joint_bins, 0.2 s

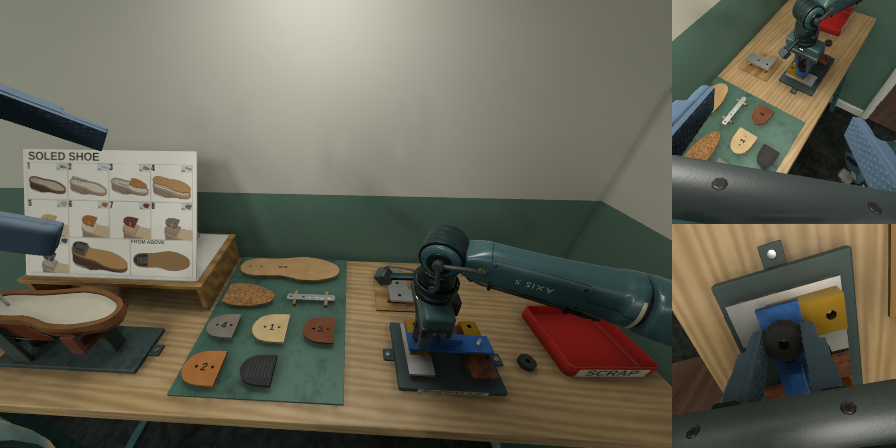R joints 81 27 -90 98 -101 88 -25, 451 -80 86, 3 -2 -100, 99 12 3, 29. L joints 42 80 33 134 -50 89 4, 244 238 466, 56 -61 -56, -81 -53 -23, 110. Torso joints 463. Base. Camera 117 18 532, 83 17 -54, 21 -98 0

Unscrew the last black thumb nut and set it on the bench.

131 128 124 128 131 125 45 3 128 127 128 128 128 129 128 255 128 128 128 128
